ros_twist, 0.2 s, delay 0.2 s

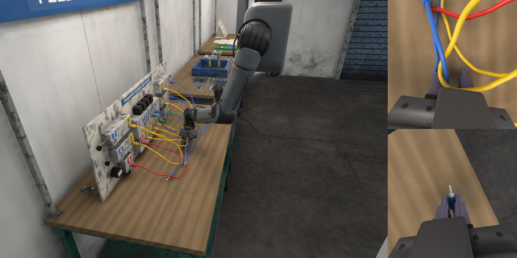R 218 -431 56, -11 -37 -92, -96 29 0, 14. L 375 31 18, 9 35 -93, 97 -25 0, 28. Base. Camera 32 1247 871, 20 -85 -49, -97 -22 -2

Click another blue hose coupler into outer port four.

right_twist: {linear: {x: -0.064, y: -0.166, z: 0.002}, angular: {x: 0.00, y: 0.02, z: 0.05}}
right_gripper: {position: 0.000}
left_twist: {linear: {x: 0.000, y: 0.001, z: 0.001}, angular: {x: 0.01, y: -0.01, z: -0.01}}
left_gripper: {position: 0.028}
cmd_vel: {linear: {x: 0.000, y: 0.000}, angular: {z: 0.00}}
